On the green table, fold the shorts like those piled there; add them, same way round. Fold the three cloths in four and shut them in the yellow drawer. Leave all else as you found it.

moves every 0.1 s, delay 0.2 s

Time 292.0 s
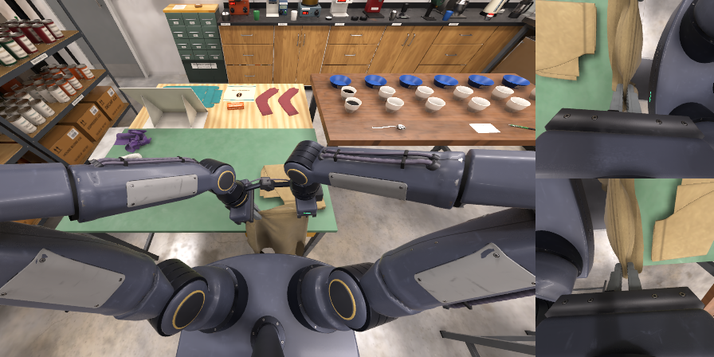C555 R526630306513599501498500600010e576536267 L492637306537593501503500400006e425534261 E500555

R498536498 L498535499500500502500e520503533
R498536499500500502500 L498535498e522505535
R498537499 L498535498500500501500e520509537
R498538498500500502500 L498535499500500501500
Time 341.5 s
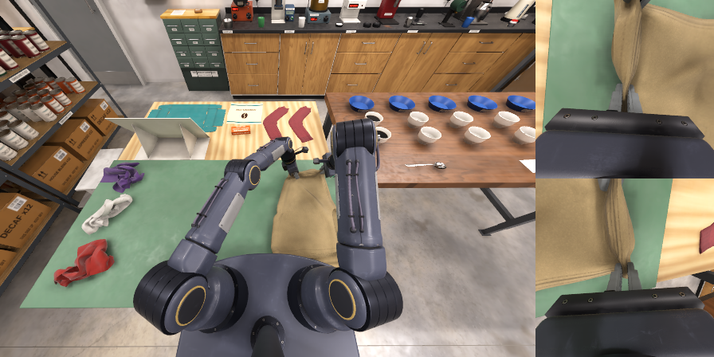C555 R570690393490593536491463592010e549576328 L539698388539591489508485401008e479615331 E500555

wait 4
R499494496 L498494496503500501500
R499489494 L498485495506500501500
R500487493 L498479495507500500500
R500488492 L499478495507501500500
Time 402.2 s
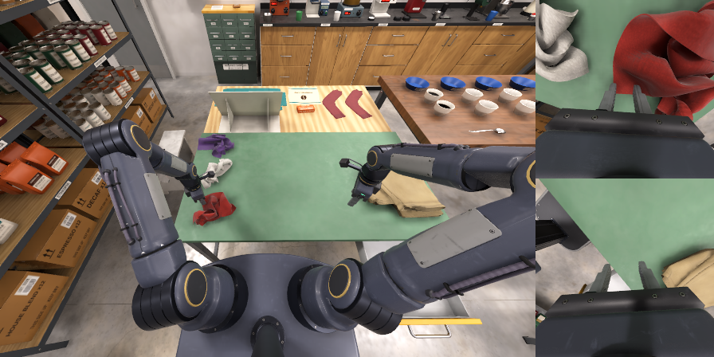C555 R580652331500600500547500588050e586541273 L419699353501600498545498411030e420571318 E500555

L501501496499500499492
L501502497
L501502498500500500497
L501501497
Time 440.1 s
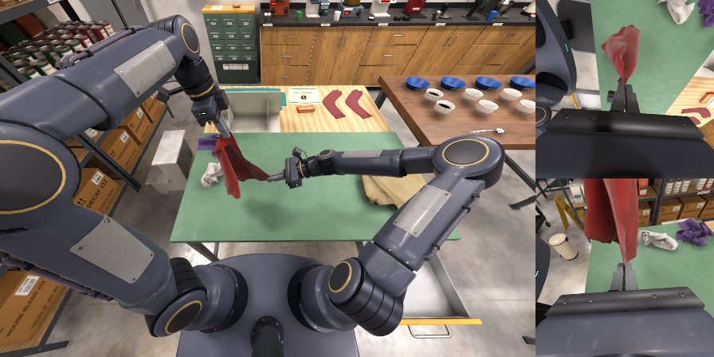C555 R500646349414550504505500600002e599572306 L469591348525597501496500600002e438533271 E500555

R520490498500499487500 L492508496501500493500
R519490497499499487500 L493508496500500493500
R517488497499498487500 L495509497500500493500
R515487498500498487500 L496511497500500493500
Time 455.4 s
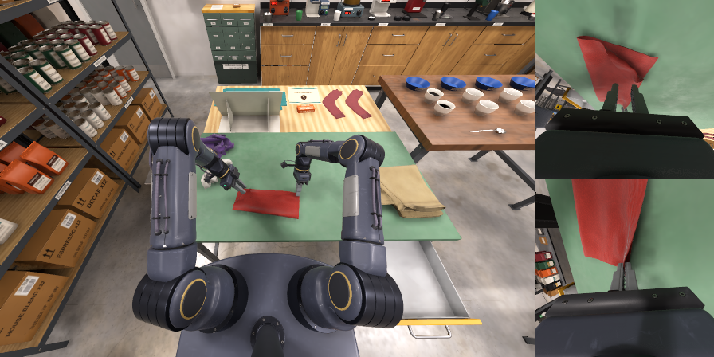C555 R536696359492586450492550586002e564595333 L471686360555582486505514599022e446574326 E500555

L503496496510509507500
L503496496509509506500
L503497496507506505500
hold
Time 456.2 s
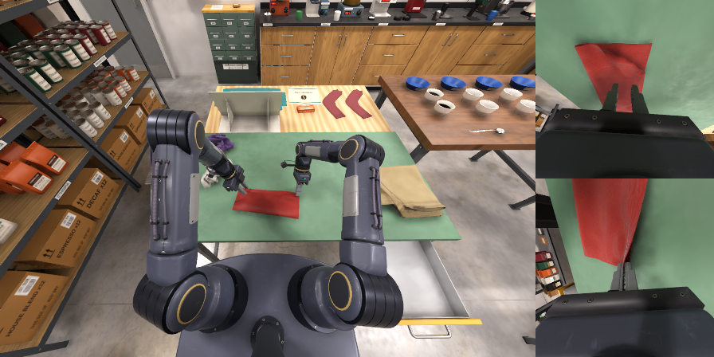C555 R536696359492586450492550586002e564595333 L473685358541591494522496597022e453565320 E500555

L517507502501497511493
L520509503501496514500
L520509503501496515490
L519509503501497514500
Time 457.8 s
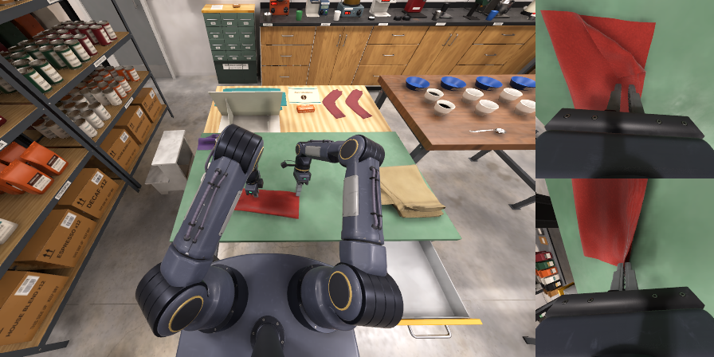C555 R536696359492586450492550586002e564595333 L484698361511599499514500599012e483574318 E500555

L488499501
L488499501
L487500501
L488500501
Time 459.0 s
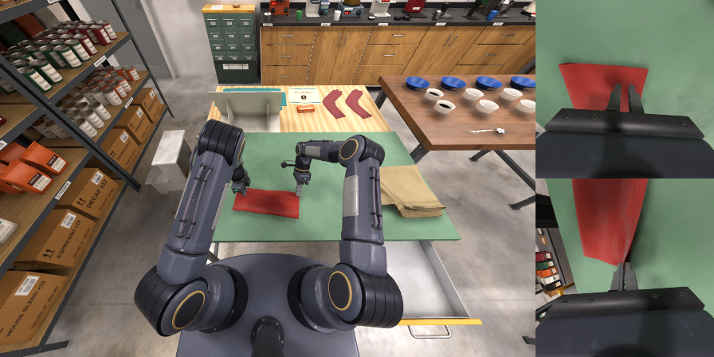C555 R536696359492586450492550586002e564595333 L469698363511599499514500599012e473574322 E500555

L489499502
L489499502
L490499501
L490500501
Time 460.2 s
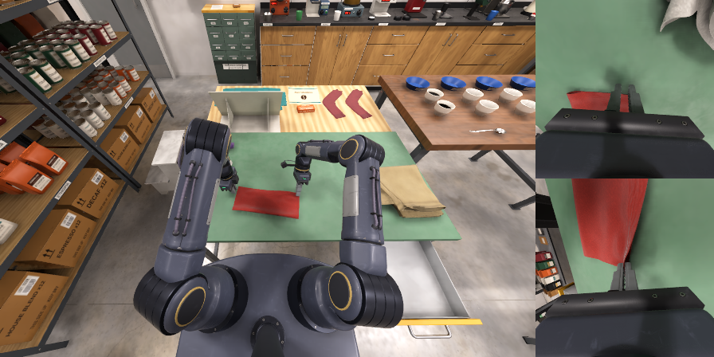C555 R536696359492586450492550586002e564595333 L456697366511599499514500599012e465575324 E500555

L498481497
L498488498
L499496498
hold
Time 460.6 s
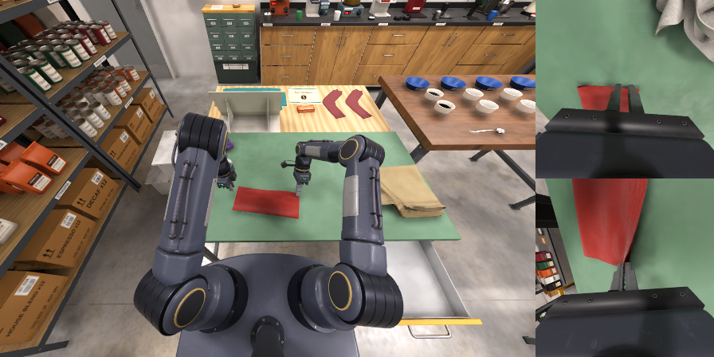C555 R536696359492586450492550586002e564595333 L455689365511599499514500599012e464568321 E500555

hold
R500499499500500500510
R500499499500500500509
hold
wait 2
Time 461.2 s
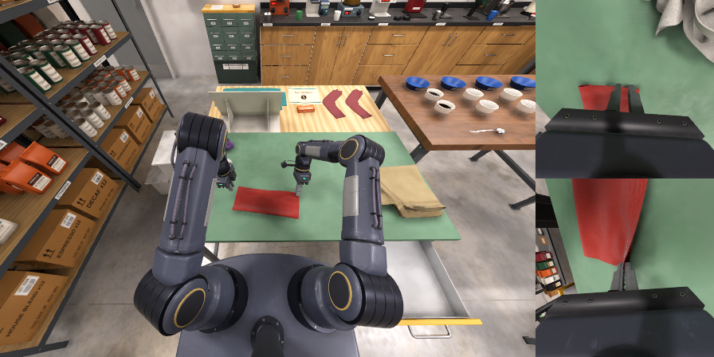C555 R536696359492586450492550586010e564595333 L455690365511599499514500599012e464568321 E500555

hold
R500500499500500500505
R500500501
R500500504501500500500
R500500508504500500500
R500499511506500500500
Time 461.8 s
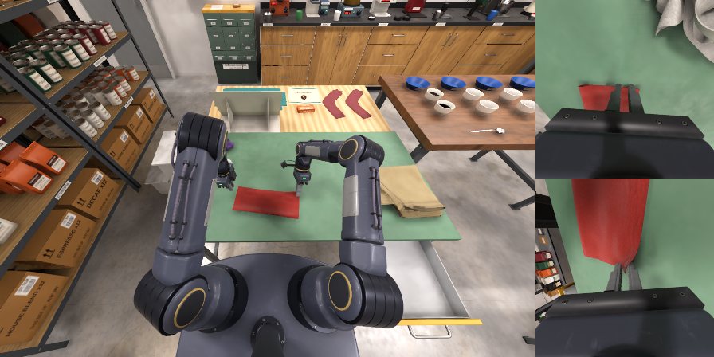C555 R536696360492586450492550586011e564596333 L455690365511599499514500599012e464568321 E500555

R501498511506500500500
R501499511506500500500
R501499511506500500500
R501494509507500500500
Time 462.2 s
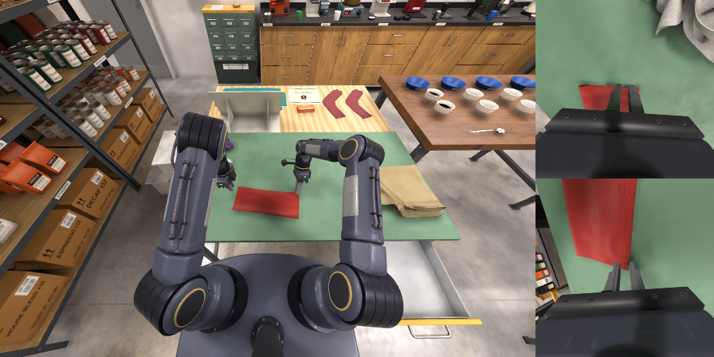C555 R537696365492590456492543590016e564594333 L455690365511599499514500599012e464568321 E500555

R501485506507500500500
R500478502507500500500
R499476501507500500500
R499481501505500500500
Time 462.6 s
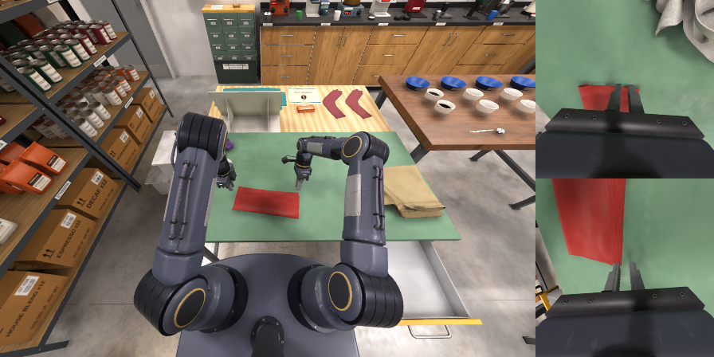C555 R537693368492593465492535593016e565590332 L455690365511599499514500599012e464568321 E500555

R499491500502500500500
R500498499
hold
hold
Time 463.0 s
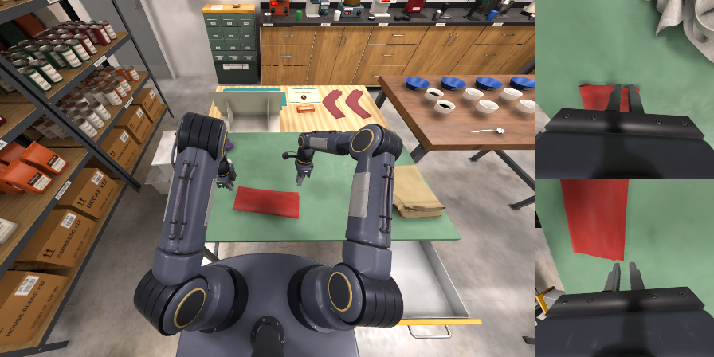C555 R537686369492595471492528596016e566582329 L455689365511599499514500599012e464568321 E500555

R495498497502507499503 L495494497500501501500
R489497495504514497504 L491488495500503501500
R486495494505516496500 L489486495500503502500
R487495494504516497500 L489488495501503502500
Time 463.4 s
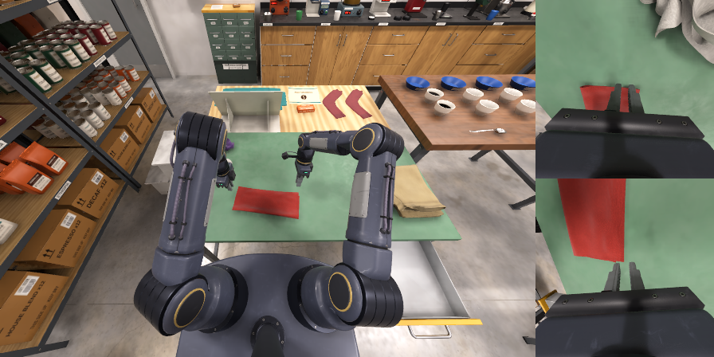C555 R535686368491596474499526597017e566581328 L453688364510600498515500599012e464568320 E500555

R488496494504516497500 L489488495501503502500
R488496494504516496504 L489487495500503502500
R488496493504515496500 L489487495500503502500
R488496494504516497500 L489487495500503502500
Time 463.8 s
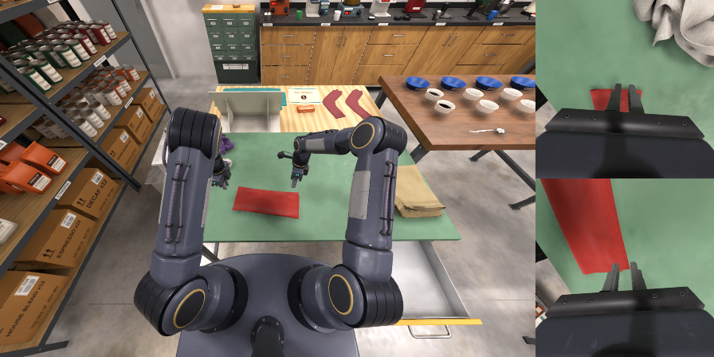C555 R529684366492598483527518594024e561573325 L448682362507600499521500598012e463562317 E500555

R488496494504516497500 L489487495501503502500
R488496494504516496504 L489487495501503502500
R488495494504516496500 L490487495500503502500
R488495493504516496500 L490487495500504502500
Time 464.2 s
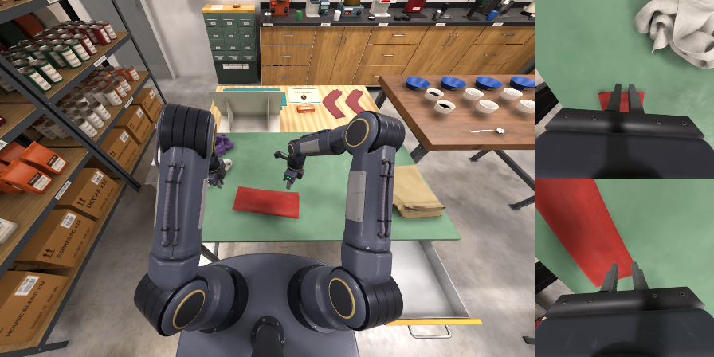C555 R525683364493599490547512587028e556569323 L444677361504600499525500597012e462559314 E500555

R489496493504515497500 L489487495501503502500
R488497494504516497503 L489487495501503502500
R488499494503516497500 L489488494500505501500
R488501493502516498500 L487489493500507501500
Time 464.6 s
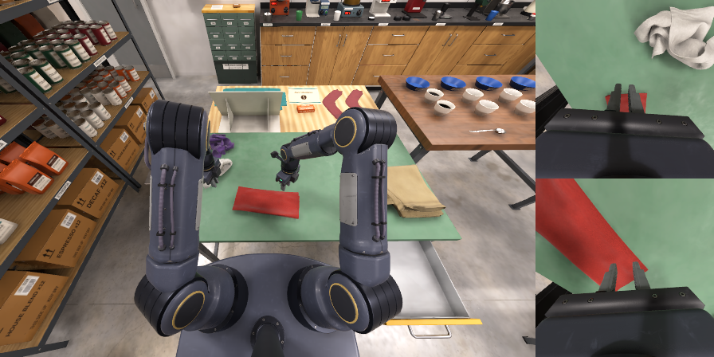C555 R519681361498600498570503571031e545562319 L439671359501600500530500595012e460554310 E500555

R488504492501517499500 L485490493500509500500
R487506492500517500503 L485491492500510500500
R487506492500516500500 L485492492500510500500
R487506492500516500500 L485491492500510500500
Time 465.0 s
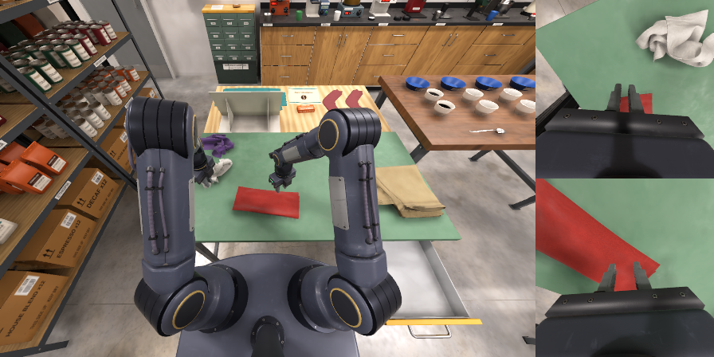C555 R514683359500600500584500554034e539562317 L433667356501600500540500591012e456551308 E500555

R487506492500517500500 L485490491500510500500
R487506492500517500503 L486491491500510501500
R487506492500517500500 L486491492500510501500e492496494
R487506492500517500500 L485491492500510500500e491496494
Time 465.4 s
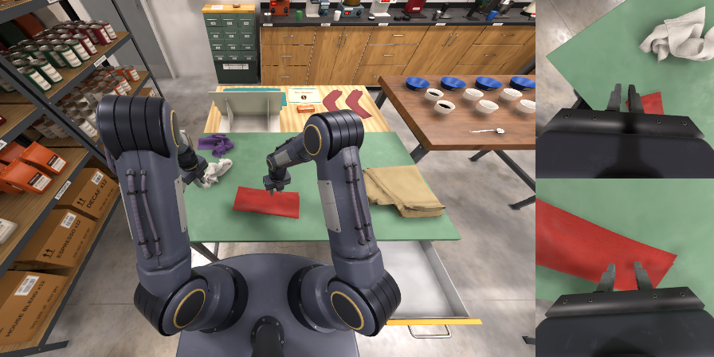C555 R508686356500600500595500531037e531563316 L427663353500600500554500584012e450548304 E500555

R488506492500516500500 L485491492500510500500
R488506492500516500503 L486491492500510500500
R488506493501517500500 L486491492500511500500
R488506493501516500500 L487491492500510500500
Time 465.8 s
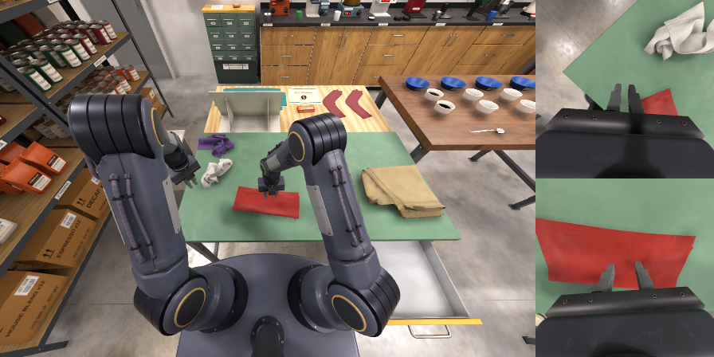C555 R502689352500600500600500502040e522565314 L419659349500600500568500573012e445545300 E500555

R492503495500509500500 L492494495
R498500498 L498497498500502500500
hold
hold
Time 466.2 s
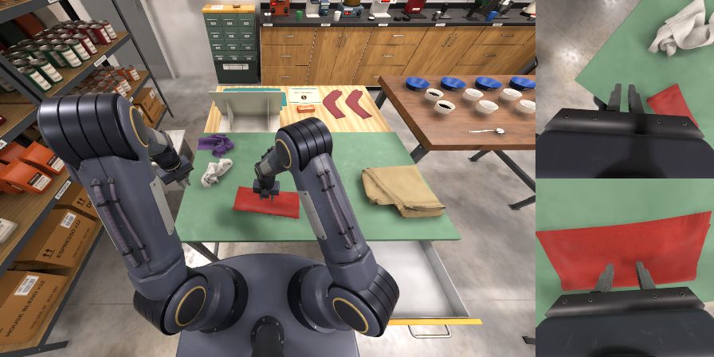C555 R498691351501600500599499487040e517566313 L415657348501600500574500567012e442544297 E500555

hold
hold
hold
L502499499
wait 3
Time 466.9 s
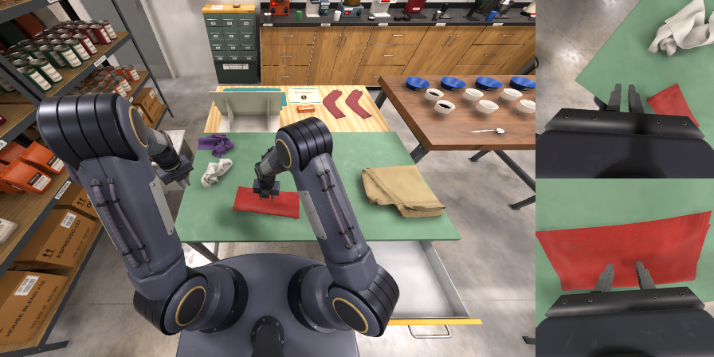C555 R498691351501600500599500487040e517566313 L415657347501600500575500566012e442544297 E500555

R501501499
R501503499
R501505499500501501500
R500505499
R500505499
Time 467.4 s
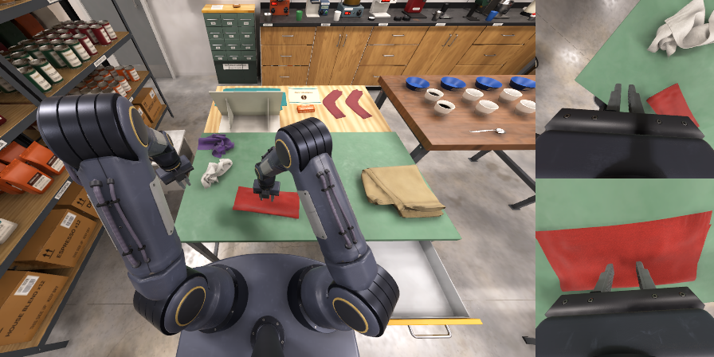C555 R498692351500600500599500487040e517567314 L416657347501600500575500566012e442544297 E500555

R500505499
R501505499
R501505499
R501505499
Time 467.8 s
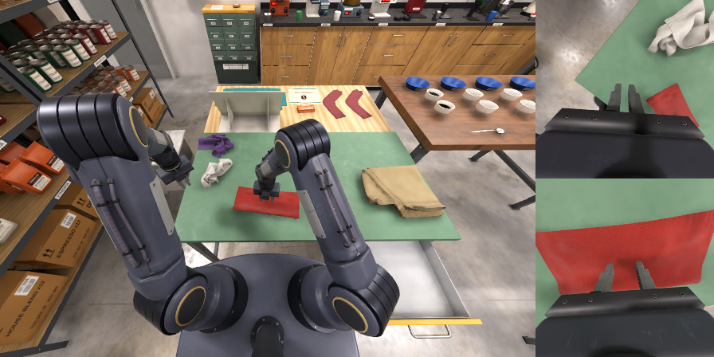C555 R498694351500600500599500486040e517568315 L416657347501600500575500566012e442544297 E500555

R500504500
R500503500
R501504499
R501504499
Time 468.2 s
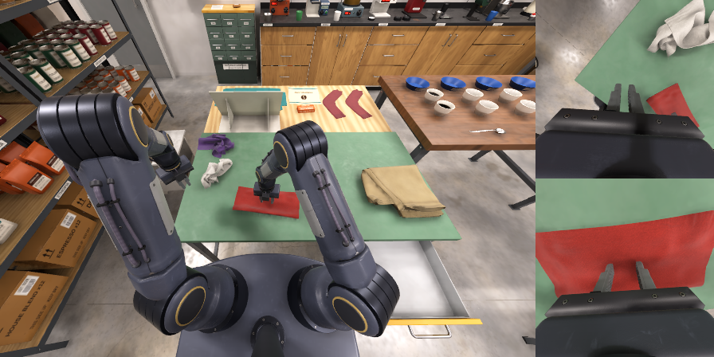C555 R498697351500600500599500487040e516570316 L416657347501600500575500566012e442544297 E500555

R501504499
R501503499
R501503499
R501499499
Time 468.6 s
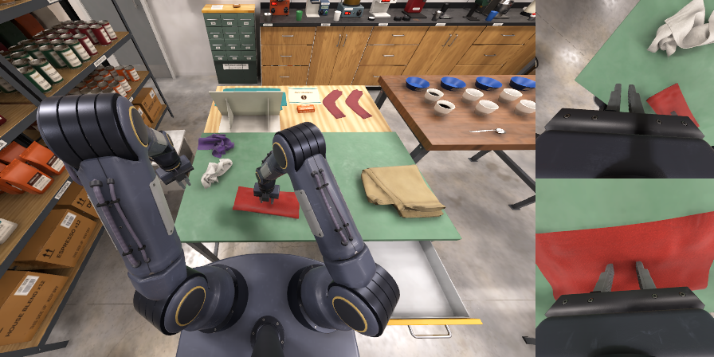C555 R498698351500600500599500486040e516571316 L416657347501600500575500566012e442544297 E500555

hold
hold
hold
hold
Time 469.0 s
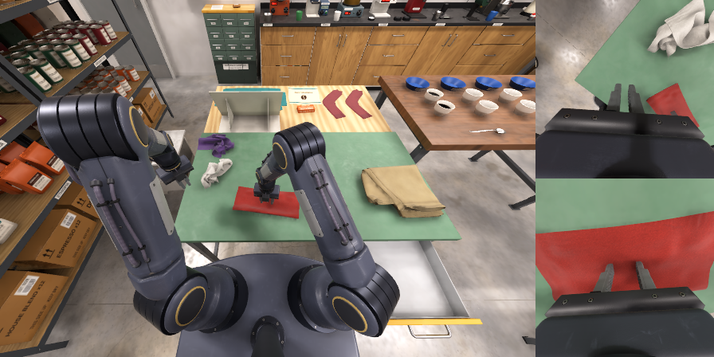C555 R498699351500600500599500486040e516571316 L416657347501600500575500566012e442544297 E500555

hold
hold
R500501499
R500502499
R501502499
hold
hold
R501502499500500500495
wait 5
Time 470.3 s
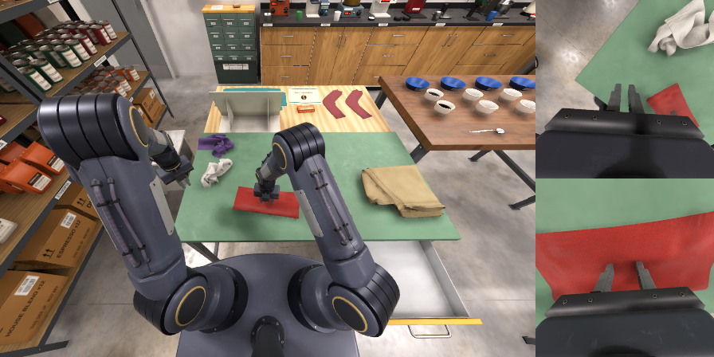C555 R498699351500600500599500487035e516572317 L416657348501600500575500566012e442544297 E500555

R501501498500500500495
hold
R501502499500500500495
hold
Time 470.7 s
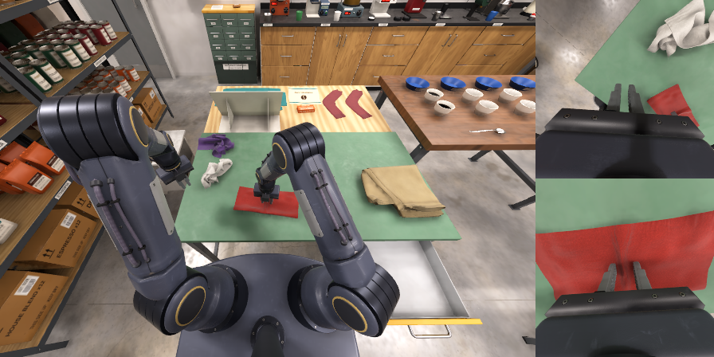C555 R498699351500600500599500487030e516571317 L416657348501600500575500566012e442544297 E500555

R501502499500500500495
hold
R501502499500500500497
hold
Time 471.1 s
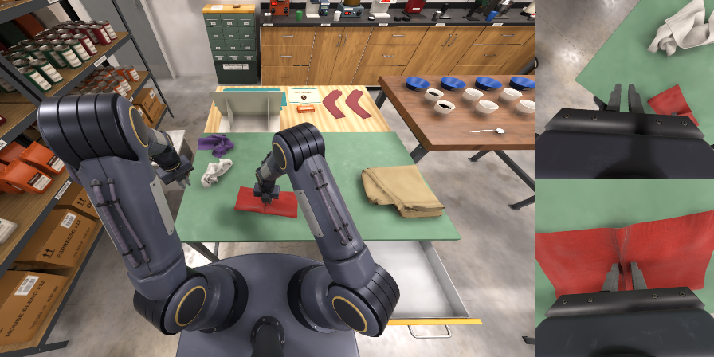C555 R498699351500600500599500487021e516572317 L416657348501600500575500566012e442544297 E500555

R501502498500500500497
hold
R501501499500500500497
hold
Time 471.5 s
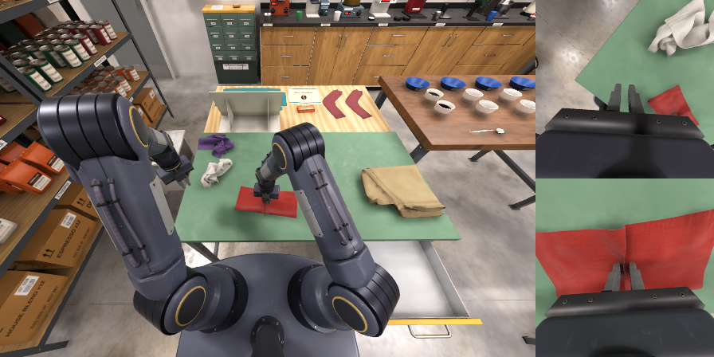C555 R498699351500600500599500487016e516572317 L416657348501600500575500566012e442544297 E500555

R501502499500500501497
hold
R501502498500500500497
hold
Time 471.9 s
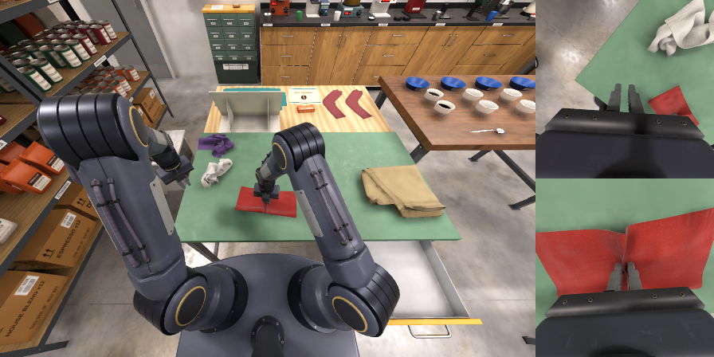C555 R498699351499600500599501487010e516571317 L416657348501600500575500566012e442544297 E500555

R501502498499500500495
hold
R501502499500500500500
hold
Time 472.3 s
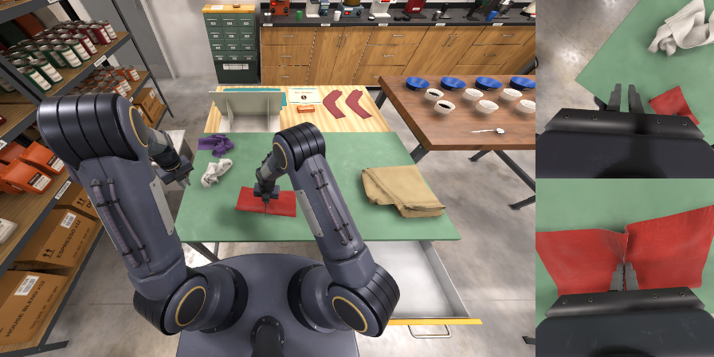C555 R498699351499600500599501487002e516572317 L416657348501600500575500566012e442544297 E500555

hold
hold
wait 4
R501491499
R501482499
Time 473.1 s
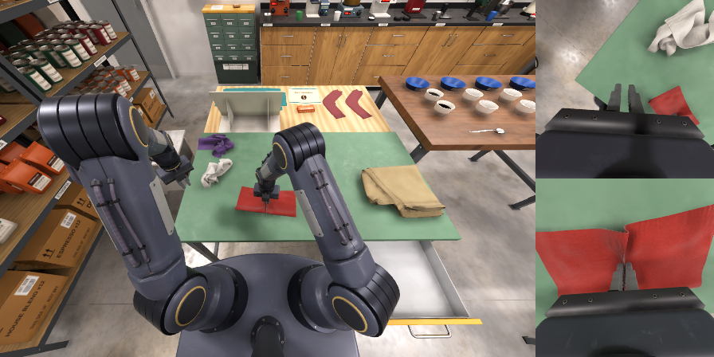C555 R498699351500600500599500486002e516572317 L416657348501600500575500566012e442544297 E500555

R501478499
R501477499
R501476499
R501478499
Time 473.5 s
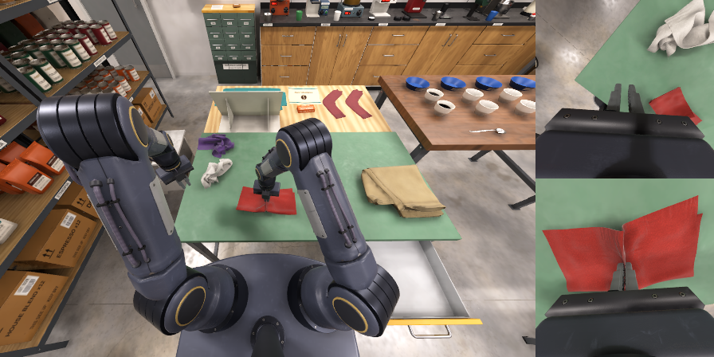C555 R498691351499600500599501486002e517567314 L416657347501600500575500566012e442544297 E500555

R501487499
hold
hold
hold
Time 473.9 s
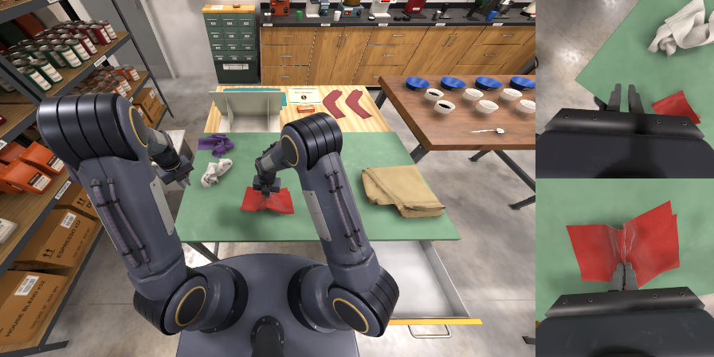C555 R498684351500600500599500487002e520561310 L416657347501600500575500566012e442544297 E500555

hold
R501504500
R501509500
R500511499
R500510499
R501510499
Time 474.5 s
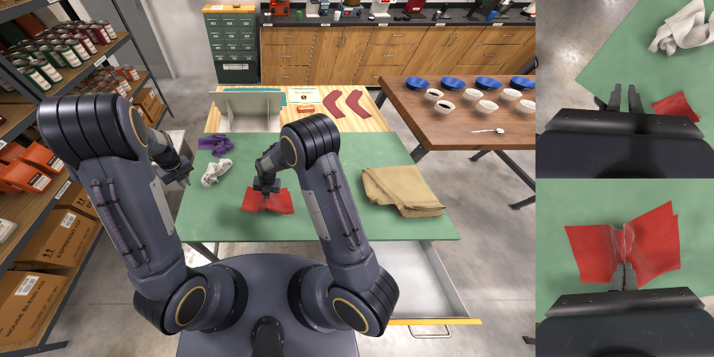C555 R498687351500600500599500487002e519564312 L416657347501600500575500566012e442544297 E500555

R501510499
R501511499
R500511500
R500510500
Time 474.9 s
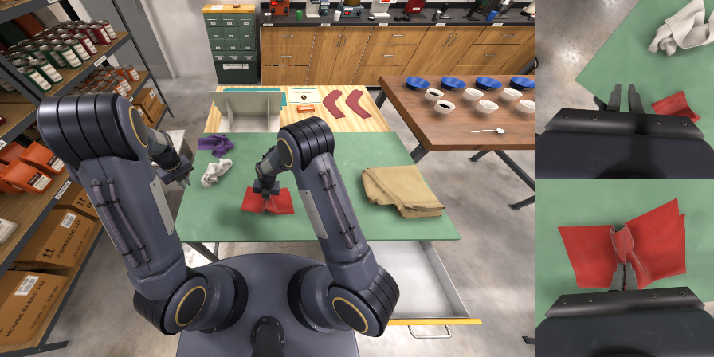C555 R498691351500600500599500486002e518566314 L416657347501600500575500566012e442544297 E500555

R501510499
R501508499
R501505499
R500503499
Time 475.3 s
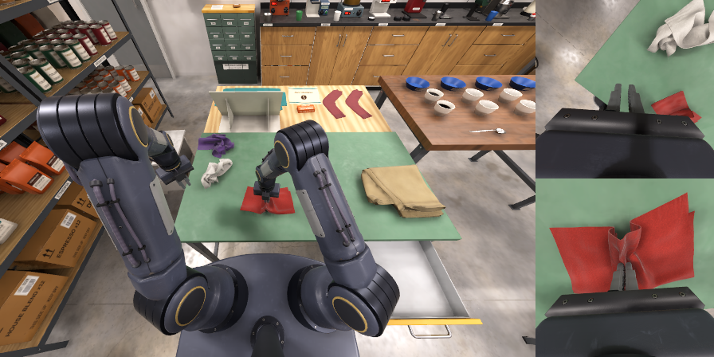C555 R498696351500600500599500486002e517570316 L416657347501600500575500566012e442544297 E500555

R500503499500499499500
R501502499
R501501499500500500500
hold
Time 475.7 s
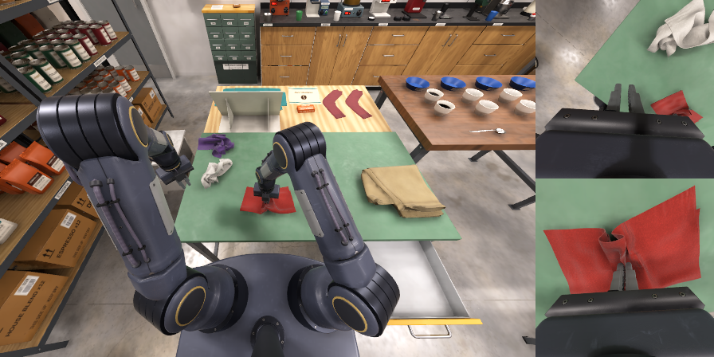C555 R498698351500600500599500487002e516571316 L416657347501600500575500566012e442544297 E500555

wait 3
R501500499500500500510
R501500499500500500506
R501500499
R501499499
R501499499500500500507
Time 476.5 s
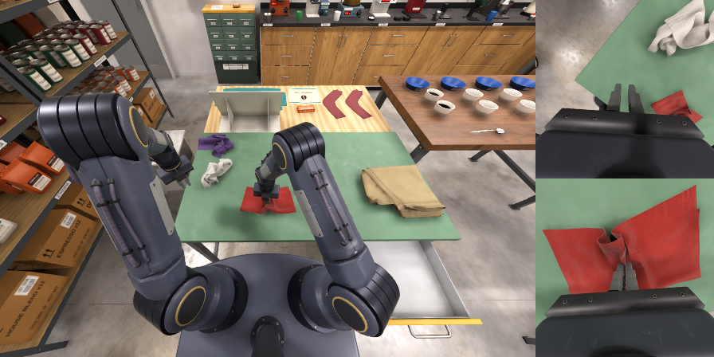C555 R498698351500600500599500487002e516571316 L416657347501600500575500566012e442544297 E500555

R501500499
hold
hold
R500500500500500501506
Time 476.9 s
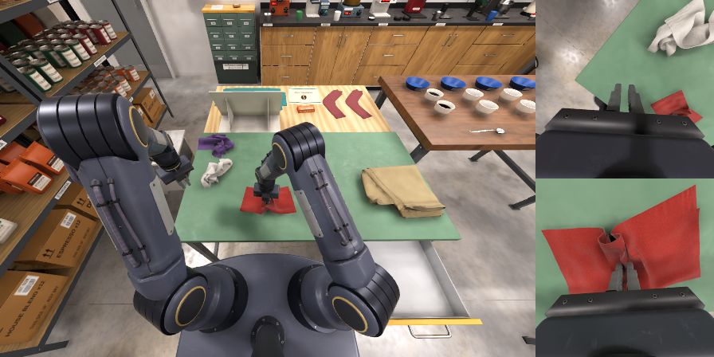C555 R498698351501600500599499487006e515571316 L416657347501600500575500566012e442544297 E500555

hold
R501499499500500500507
hold
R500500499500500500507
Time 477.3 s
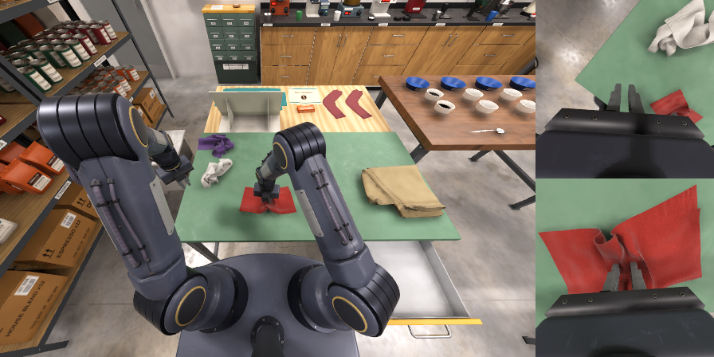C555 R498698351500600500599500487019e516571317 L416657347501600500575500566012e442544297 E500555

hold
R501500499501500500507
hold
R501500499500500500500
